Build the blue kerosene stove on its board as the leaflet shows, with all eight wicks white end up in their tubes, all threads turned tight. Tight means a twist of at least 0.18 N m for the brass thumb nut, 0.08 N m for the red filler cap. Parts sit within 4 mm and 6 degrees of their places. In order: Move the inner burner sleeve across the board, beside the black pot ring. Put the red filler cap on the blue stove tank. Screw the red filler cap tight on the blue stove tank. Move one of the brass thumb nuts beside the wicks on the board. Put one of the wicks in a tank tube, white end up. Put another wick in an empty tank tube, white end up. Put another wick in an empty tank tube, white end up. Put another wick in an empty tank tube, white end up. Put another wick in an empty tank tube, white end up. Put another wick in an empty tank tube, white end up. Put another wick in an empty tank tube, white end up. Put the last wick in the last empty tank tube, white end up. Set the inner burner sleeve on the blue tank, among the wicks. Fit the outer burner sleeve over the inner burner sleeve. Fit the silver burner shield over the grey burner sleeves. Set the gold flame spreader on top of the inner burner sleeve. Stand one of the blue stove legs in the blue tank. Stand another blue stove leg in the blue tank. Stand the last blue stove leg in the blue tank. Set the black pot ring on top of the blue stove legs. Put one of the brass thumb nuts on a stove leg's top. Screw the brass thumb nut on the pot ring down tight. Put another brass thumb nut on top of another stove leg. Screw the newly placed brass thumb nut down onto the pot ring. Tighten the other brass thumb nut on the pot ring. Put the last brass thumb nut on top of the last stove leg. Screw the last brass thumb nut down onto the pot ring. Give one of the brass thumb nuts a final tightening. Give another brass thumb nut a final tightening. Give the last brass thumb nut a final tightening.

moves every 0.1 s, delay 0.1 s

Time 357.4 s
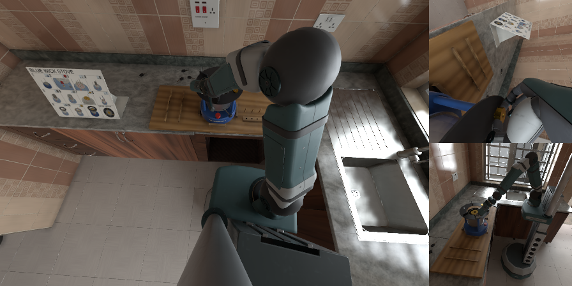C568 R483645384526577559407504536010t517529606i518563607m507544571e526539291 E512567

R501500501488510506500m500500497
R501501501488511506500m500500497
R501501501488512506500
R501501500489513506500m500500497
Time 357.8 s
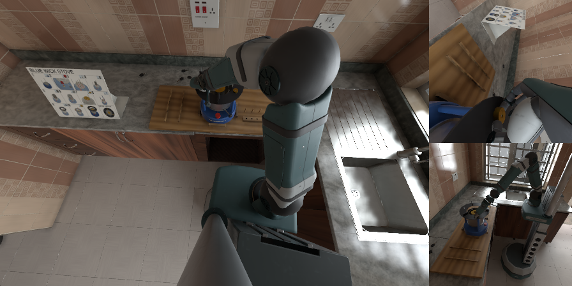C568 R483645384526588540413503550009t516529607i518563608m507544567e526539292 E512567

R501502500489513506500
R501502500490513506500
R502502500491514507500t504520489m500501498
R502502500491514507500
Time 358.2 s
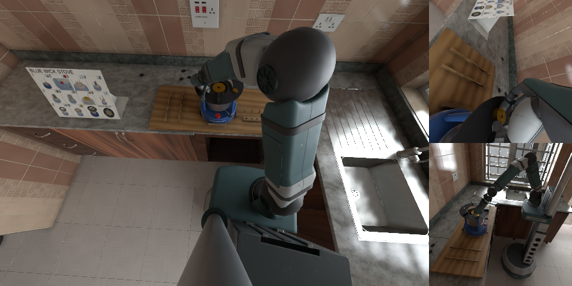C568 R483646383524594524422504563009t516529607i518563608m507544564e525540293 E512567

R502502500491515507500
R502502500492515507500
R502502500493515507500
R502502500493515507500
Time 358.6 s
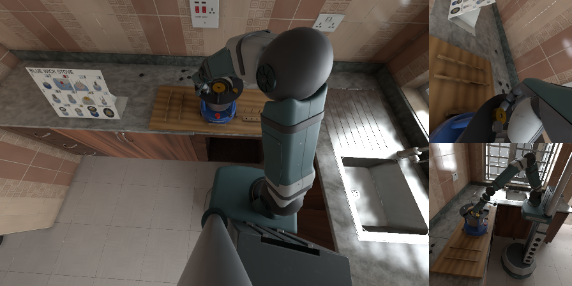C568 R483646383516598508437504577010t515529607i518563608m507545563e525540294 E512567

R502502499494515508500
R502502499495515508500
R502502499495515508500
R502502499495515508500t507520488i503481490
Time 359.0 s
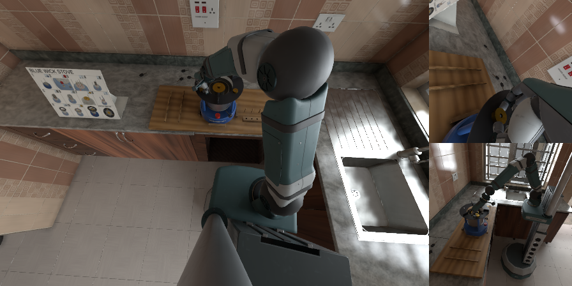C568 R482646382503600497456504590010t513529607i519563608m507545563e526540294 E512567

R502502499495515509500
R502502499496515509500
R502501500497515510500
R502501500498515510500
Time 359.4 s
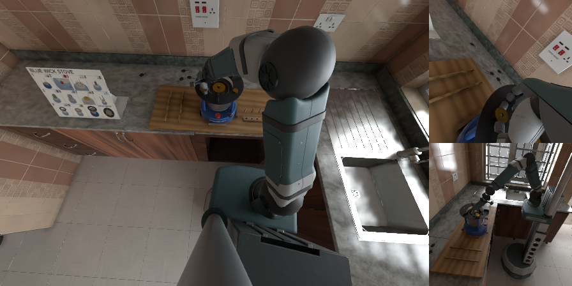C568 R482646382489599493476505597008t513530606i519562607m507545563e527540294 E512567

R502501500498515510500
R502501500499515511500t509518490i503482491
R502501500500514511500
R502501500500514511500
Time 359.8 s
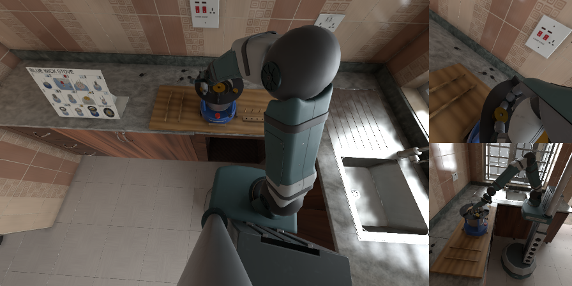C568 R482646382475597494494504600008t513531606i518562607m507545563e528540294 E512567

R500500500501513511500
R498499500501511510500
R498499500501508508500
R498499501501505505500
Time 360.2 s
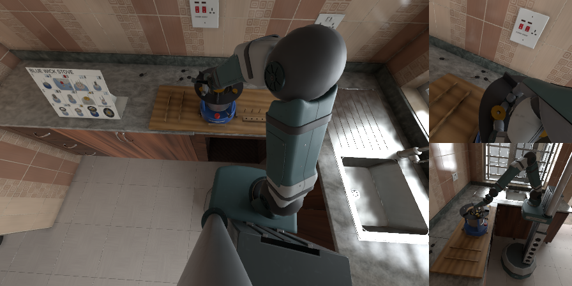C568 R482647382460591501511504599007t515531606i518561607m507545563e528539293 E512567

hold
Rt508517489i503484491
hold
Rt506513493i502487494
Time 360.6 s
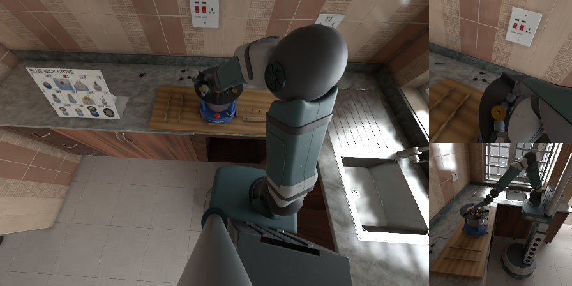C568 R482647382456590503515504599006t514532606i518561607m507545563e528539293 E512567

Rt501505498i498494498
Rt498499500i498500500
R498499501t499496501i499503499
Rt500494501i499504499
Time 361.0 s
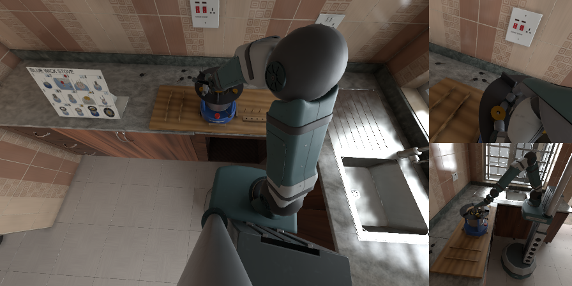C568 R482646382456590503515504599007t514532606i518562608m507545563e529539293 E512567

R499500500t501491499i498510499m500499505
Rt503489500i499508500m500499506
Rt504489500m500500506
Rt506490499i500501500m500500506
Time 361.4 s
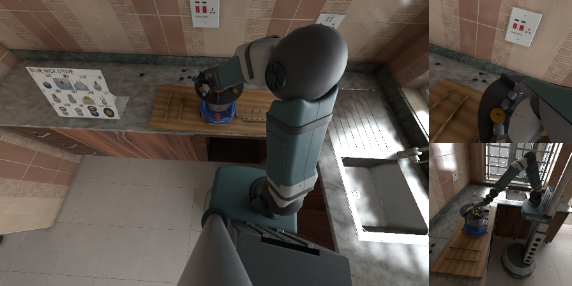C568 R482646383456590503516504599016t512526607i517571607m507544566e529539292 E512567

Rt507491499m500500505
R498500495m499499504
R497500494t505497499i500499500
Rt504503498i501495498m500500499
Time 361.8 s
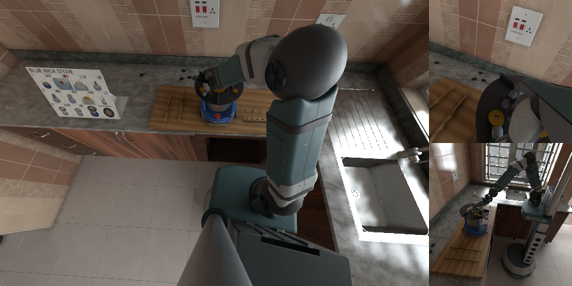C568 R483646383457590502515505599020t513522607i517572607m507544573e529539293 E512567

Rt504508497i501491497m500500497
R496499495t503508497
Rt502498499i499502502m500500502
R496499497501498500500t503497499i499506503m500500502
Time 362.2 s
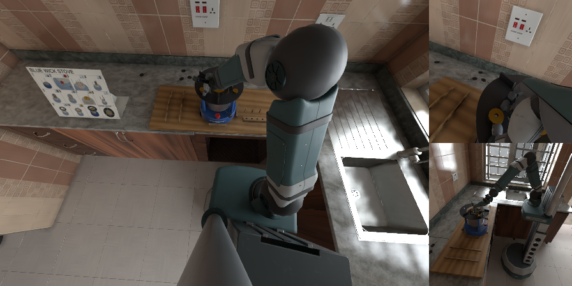C568 R483646383457590502515505599013t514526607i518564605m506543571e529539293 E512567

R495499497501496498500m500500502
R495499497501493495500t504497499m500500502
R494498496500490492500t504497499i499503501
R493497496500487490500t504496499m500500501
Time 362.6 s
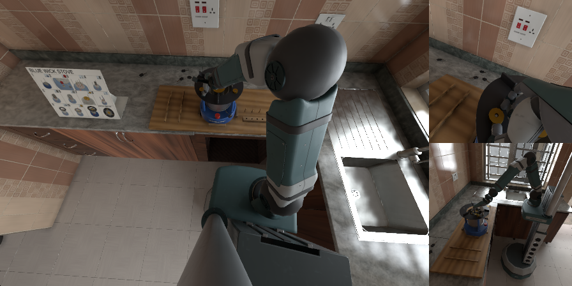C568 R483647383461592500510504599016t515525607i517569607m506543573e529539293 E512567

R493497496500486489500
R494497497501486489500
R496500499501486490500t499501500
R498500501502486490500t498502501i500499500
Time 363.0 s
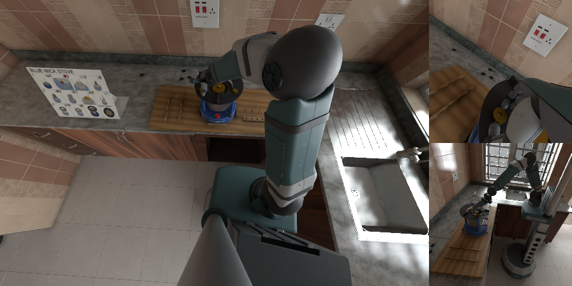C568 R482646382476597494492504600021t519521606i517571608m506543574e528539294 E512567

R499500500502485490500
R499499500502485490500
R500499500502486491500
R500499500503486491500
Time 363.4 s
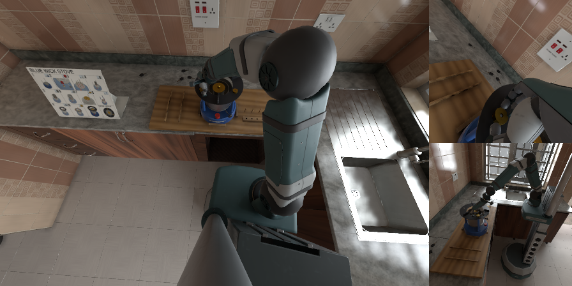C568 R482646382492599493471504596019t517523607i517570608m506543574e527540295 E512567

R500500500504485491500
R499500500505485491500
R499500500505486492500
R499500500505486492500
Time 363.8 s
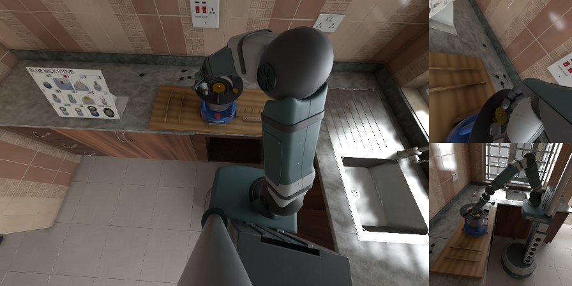C568 R482646382506600498452504588019t517523607i517570608m506543574e526540295 E512567

R499500499506485492500
R499500499507485492500
R499500499507486493500
R499499500507486493500
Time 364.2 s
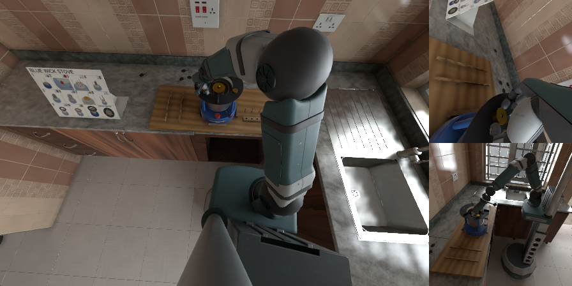C568 R483646383517598510435504576019t517523607i517570608m506543574e526540294 E512567

R500499500508486493500
R500500500508487494500
R500501499507489494500
R500500500506492496500
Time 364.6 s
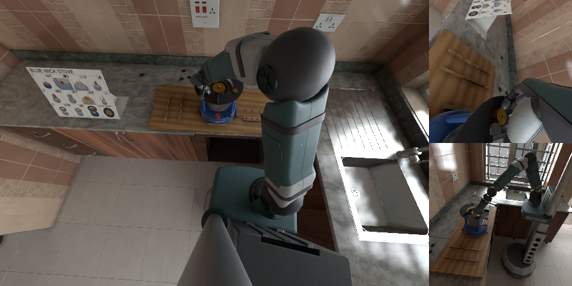C568 R482646383524593526420504560019t517523607i517570608m506543574e526540293 E512567

R500500500504495497500
R500500500502497498500
hold
hold
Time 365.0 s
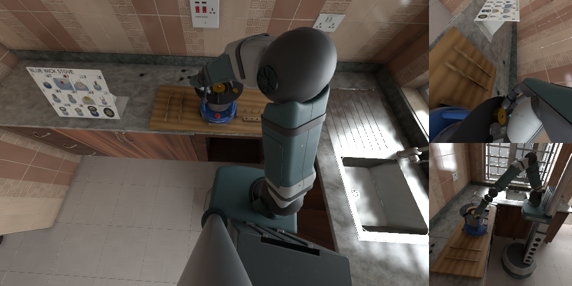C568 R483646384526591533416504555019t517523607i517570608m506543574e526539292 E512567

Rt500504500i501495500
hold
Ri501495500
Rt499498500i500495500
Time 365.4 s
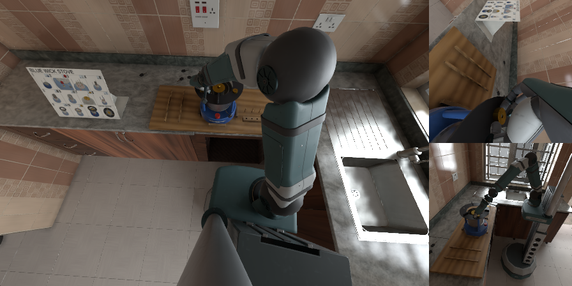C568 R483646384526591533416504555014t517526607i518566608m506543574e526539292 E512567

Ri500495500
Ri500497500
Rt501507497i501494496m500500499
Rt502516494i503488492m500500497
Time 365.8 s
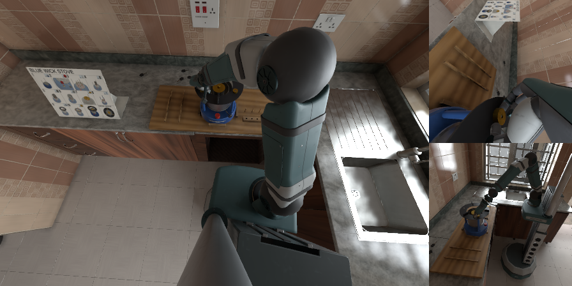C568 R482646384526591533416504555014t517524607i518563608m506543574e526539292 E512567

Rt503521491i504483489
Rt502518492m500500497
R500499499500501500500t502519492i503481490m500500497
R500499500497504502500m500500497
R500499500495507504500m500500497
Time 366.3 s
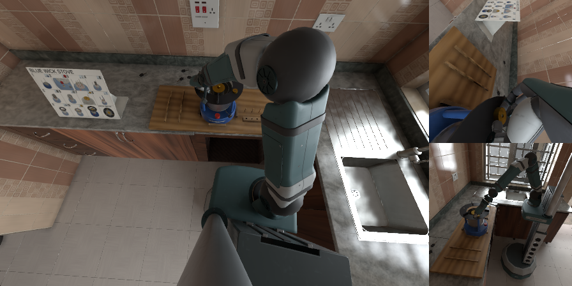C568 R482646383526591532416504555009t517529606i518562607m506543570e525539292 E512567

R500500500493511505500t503519490m500500497
R500501500491513506500
R500501501491514507500m500500497
R501501501492515507500
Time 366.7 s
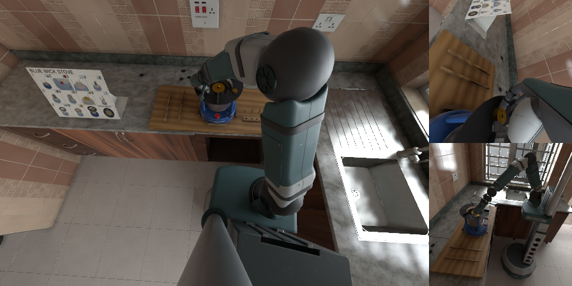C568 R482646383523595520425504565009t515529607i520562608m506543567e525540293 E512567

R501501501492515508500
R501500501493516508500t507519489m500501498
R501500502493516508500
R502500502494516508500
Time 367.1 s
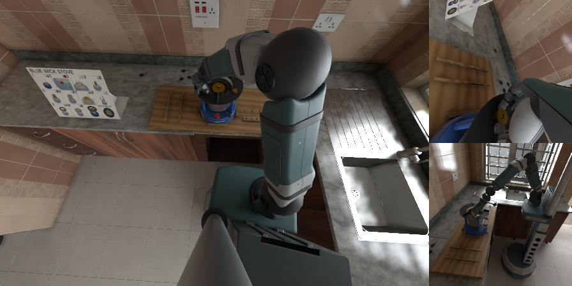C568 R482646382514599506440504580008t511529607i521561607m506543564e525540294 E512567

R502500502495516508500t511519489i501482490m500501499
R501500501495516509500
R500500500496516509500
R500500500496516509500
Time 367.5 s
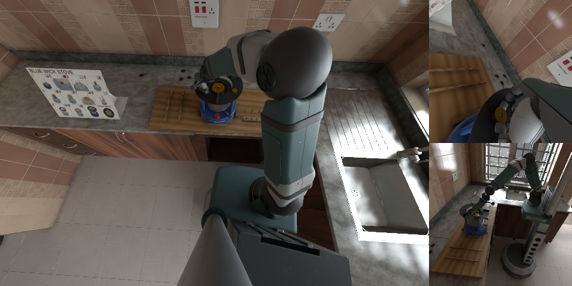C568 R481646382500600495461505592007t511531607i519561607m506545563e525541295 E512567

R500500500497516509500
R500500500498515510500
R500500500498515510500
R500501500498515510500t513517490i503483491
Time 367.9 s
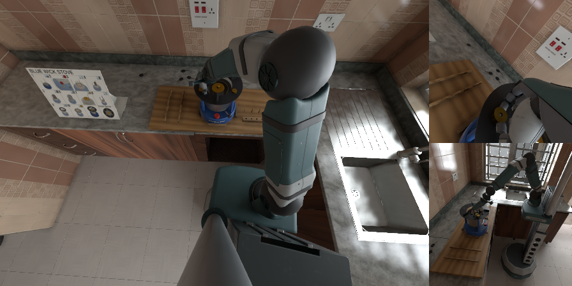C568 R481646382486599492478504598007t510531606i518561607m506545563e526540294 E512567

R500501501499513509500t509516491i503482489
R500501501500510507500
R500500501500506504500
hold
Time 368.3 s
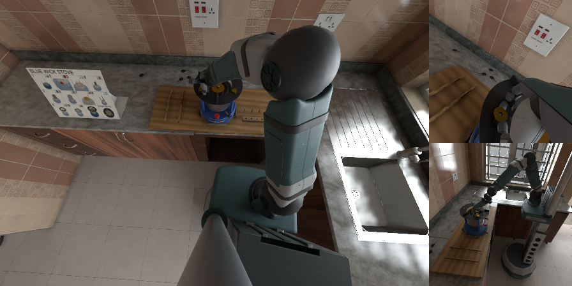C568 R481646382472596495496504600005t508533604i520562608m506545563e527539293 E512567

hold
R499500501t508511495i501485492
Rt503504499i500494498
Rt500499500i500501500
Rt499496501i499503500
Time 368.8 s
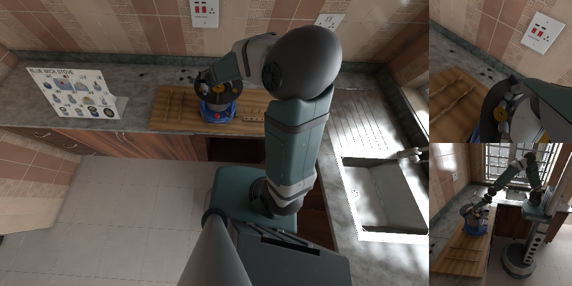C568 R481646382471596495498505600005t508534604i521562608m506545563e527539293 E512567

R500501501t500494500i499504499
Rt505490502i498509499m500499505
Rt507488502i497509499m500498507
R501500501t510493501i498505500m500499508
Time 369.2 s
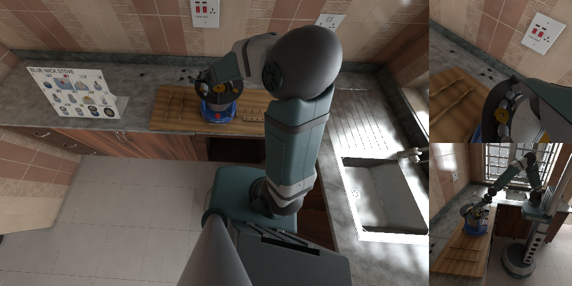C568 R482646382471596495497504600016t508526606i519569608m506544565e528539294 E512567

Rt507498500m500500506
Rt504502500i499499500m500500505
hold
Ri499499500
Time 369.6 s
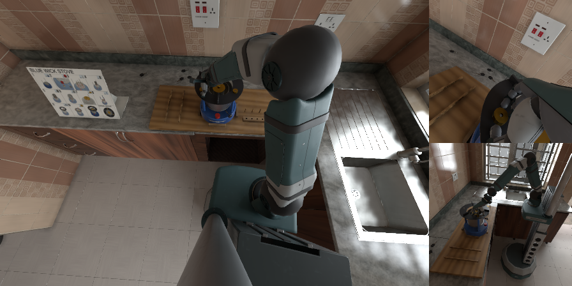C568 R482646382471596495498504600021t516522606i517572608m506543573e528539294 E512567

hold
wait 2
R500499500500498498500
R499499499500494496500t500502499i500497499m500500499
R499499499501491493500t500499500i500499500m500500501
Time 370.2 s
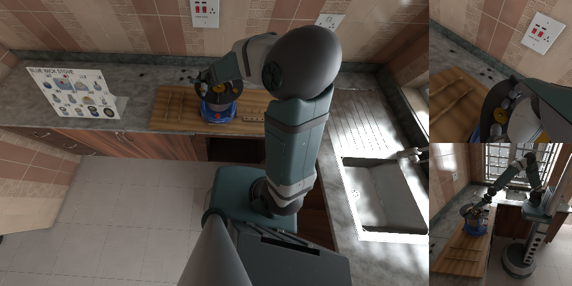C568 R482646382472596495497504600020t516523607i517571608m506543574e528539294 E512567

R499499500501488491500t500502499i500498499m500500499
R499499500502486490500t501500500i500501500m500500501
R499500500502485490500
R499500500503485490500i500501501
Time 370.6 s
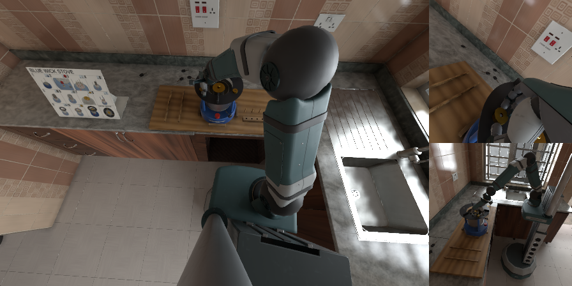C568 R482646382485599493481504598017t516524606i517570607m506543574e527540294 E512567

R500499500503484490500
R500499500504484490500
R499500500504484491500
R499500499505484491500
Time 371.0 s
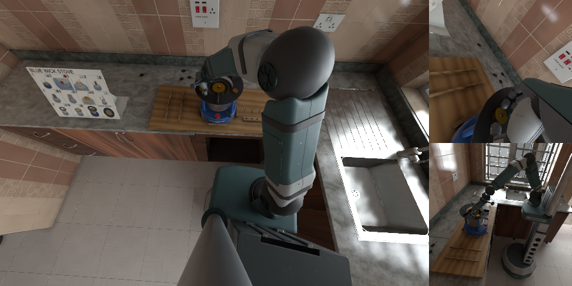C568 R482646382503600497457504590018t517524606i517571608m506543574e526540295 E512567

R499500499505485491500
R500500500505486492500
R500500500505487493500
R500501500505489494500
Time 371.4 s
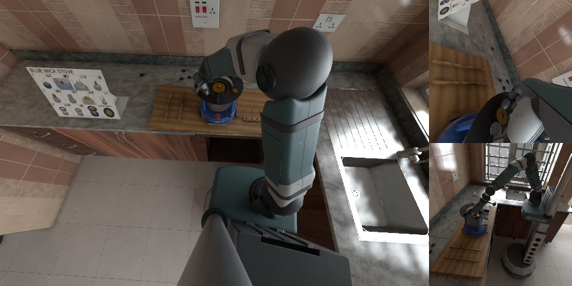C568 R482646382514599505441505580018t517524606i517571608m506543574e526540294 E512567

R499500499503493496500
R500500499501497498500
R500500500
hold
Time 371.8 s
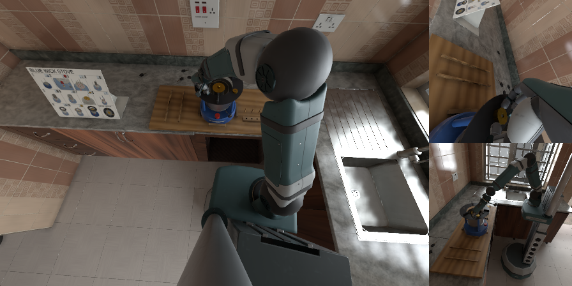C568 R482646382519598511432505573018t517524606i517571608m506543574e526540294 E512567

hold
Rt500505500i500495500
hold
Ri500495500
Rt500497500i501495500
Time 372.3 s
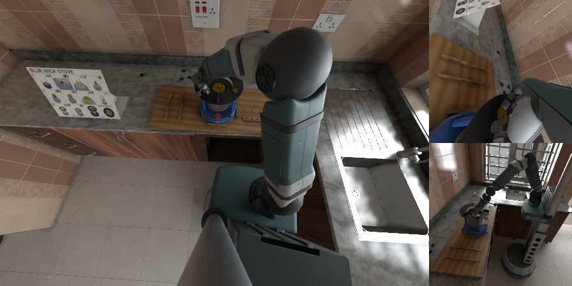C568 R482646383519598511432505573013t517527606i517566608m506543574e526540294 E512567

Rt500497500i501495500
Rt500501499i500497498
Rt501510497i502491495m500500497
Rt502517494i503486492
R501500500500501501500t502516494i503485492m500500497
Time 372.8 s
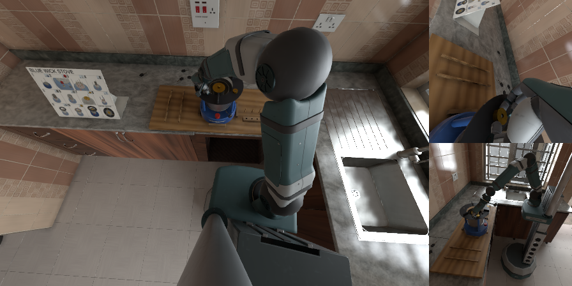C568 R483646383519598511432505573011t517527606i518563607m506543574e526540294 E512567

R500500500498505503500t502516494m500500497
R500500500496509505500t501511496i501489495m500500497
R501500501495512506500t502510496i501490496m500500497
R501500501495514507500t503512495i502488495m500500497
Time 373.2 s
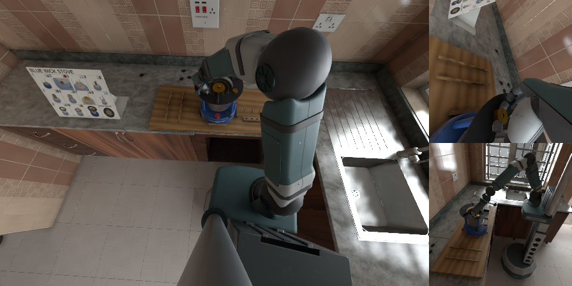C568 R482646382516598507437505578009t516529606i519562607m506543570e525540294 E512567

R501501501495514508500t504514493i502486493m500500497
R502501501495515508500t504517491i502484491m500500497
R502501502495515508500t505518490i503482490m500500497
R503500502496515508500t503518491i503482490
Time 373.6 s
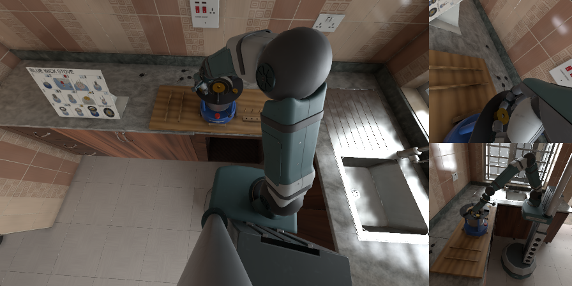C568 R482646382504600497455505589008t517530606i518562607m506543566e526541295 E512567

R505500502497515509500t502518491m500501498
R505500502497515509500
R505500501497515509500
R505500502497515510500
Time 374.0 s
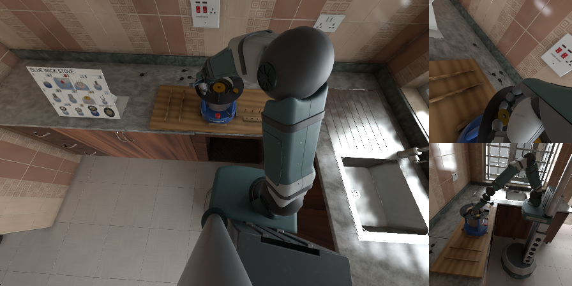C568 R482646382493599493471504596007t517530606i519561607m506544563e527540295 E512567

R505500502498515510500
R505500501499514510500
R506500500499511508500
R506500500499508506500
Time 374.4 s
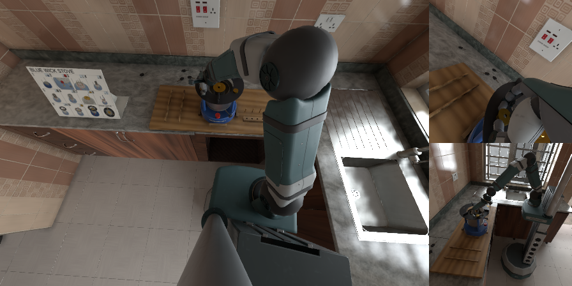C568 R481646382477597494491504600007t515531606i520561607m506544563e528540294 E512567

R506500501
Rt506517490m500501499
hold
hold
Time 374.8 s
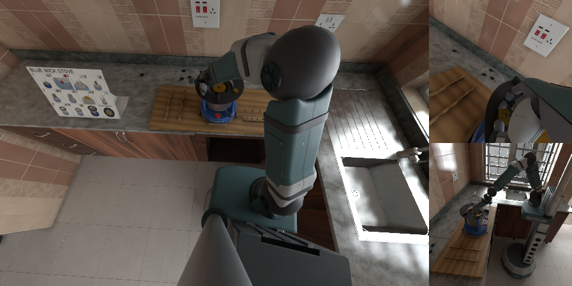C568 R481646382473596495495504600007t514531606i520562608m506545563e528539294 E512567

Rt503509496i500491495
Rt499500500i500499500m500499501
Rt500497501i500501500
Rt499496500i500502500
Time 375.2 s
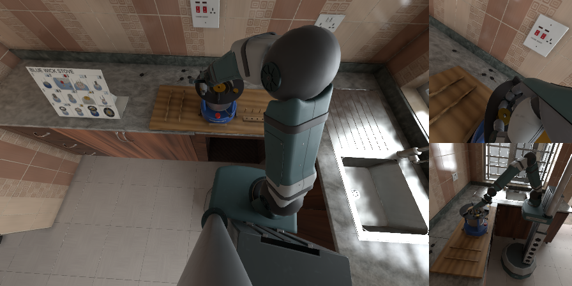C568 R481646382473596495495504600008t515531607i520564608m506545563e528539294 E512567

R501500500t499493499i499507499m500499503
R499500499t500491499i498509499m500500506
Rt502494500i498506499m500499507
Rt502498500i498502500m500500506
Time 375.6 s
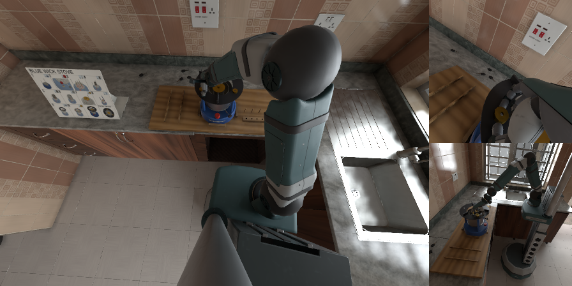C568 R481646382473596495496504600018t514524606i519570608m506544566e528539294 E512567

Rt502501500m500500505
Ri499499500
Rm500500502
Rm500500501
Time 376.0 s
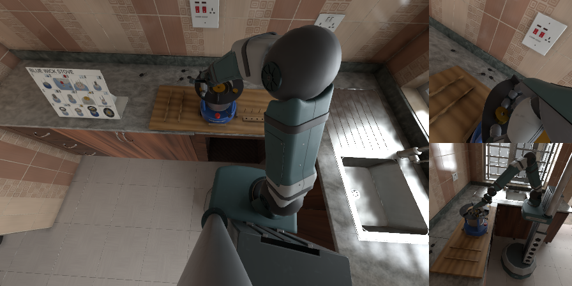C568 R481646382473596495496504600021t517522606i517572607m506544573e528539294 E512567

Rm500500501
hold
R501500500
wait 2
R504492500500499499500
R508486500501498498500
R514485499501497496500
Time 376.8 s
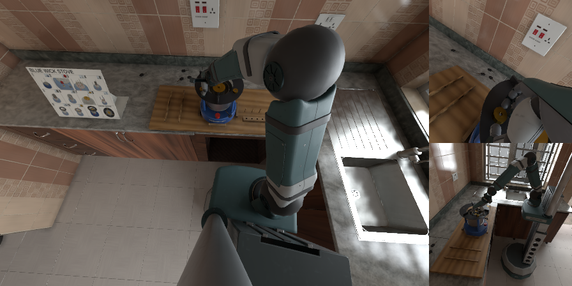C568 R483644382474596495495504600020t517522606i517571607m506544574e528539293 E512567

R520488499502495494500
R524493500502494493500
R524495499502494492500
R525496499502494492500
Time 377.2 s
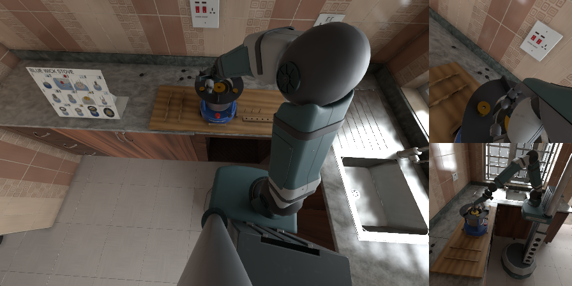C568 R491640382482598496489502599020t517522606i517571607m506544574e532536289 E512567

R525496499502494492500
R525497499502494492500
R525498500502494493500
R525497500502494493500
